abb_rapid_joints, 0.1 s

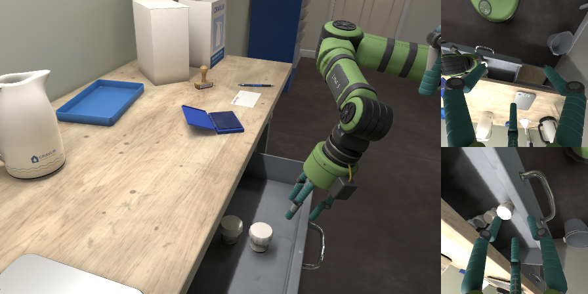R joints 101 53 -107 122 74 -86 18, 456 -246 143, 23 -21 -95, -74 59 -32, 52. L joints 142 -10 -133 38 -22 107 -143, 477 -7 482, 0 0 -100, 0 100 0, 102. Torso joints 621. Camera 820 153 594, -35 -78 -52, -92 39 4
T_ROB_R: MoveAbsJ [100.5,53.3,-107.0,121.6,73.5,-86.0,18.1], vmax, fine, tool0;
T_ROB_R: g_MoveTo 52.4;
T_ROB_L: MoveAbsJ [142.4,-9.9,-133.3,38.0,-21.6,107.3,-142.8], vmax, fine, tool0;
T_ROB_L: g_MoveTo 102.0;
Set_torso [621.3];

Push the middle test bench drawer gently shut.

T_ROB_R: MoveAbsJ [99.9,38.8,-111.1,130.1,69.9,-98.6,44.2], vmax, fine, tool0;
T_ROB_R: g_MoveTo 50.8;
T_ROB_L: MoveAbsJ [142.2,-10.1,-133.3,37.3,-21.6,107.7,-143.0], vmax, fine, tool0;
Set_torso [619.9];
